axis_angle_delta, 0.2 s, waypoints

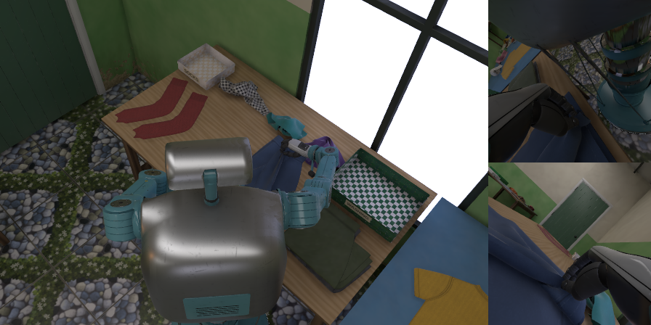R 571 -319 39, 35 39 -85, 56 64 53, 0, tips 16 44 122, 20 57 125, 5 58 124. L 223 -109 40, 17 16 -97, 70 67 23, 0, tips 17 -44 123, 22 -57 125, 4 -52 123. Base. Camera -522 -8 1538, 57 -7 -82, -8 -100 3

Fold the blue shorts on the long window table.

right position: 0.4 0.4 1.4; rotation: -0.63 0.76 -0.18 2.7; thumb: 0.5 3.0 -1.7; index: 0.0 -2.4 -1.2; middle: 0.0 -1.0 -0.6
left position: 0.8 0.6 2.3; rotation: -0.74 0.68 0.00 2.1; gripper: 0.0; thumb: 0.4 -3.3 -1.9; index: -0.3 2.6 -1.3; middle: 0.1 0.7 -0.4
base: 0.0 0.0 0.0
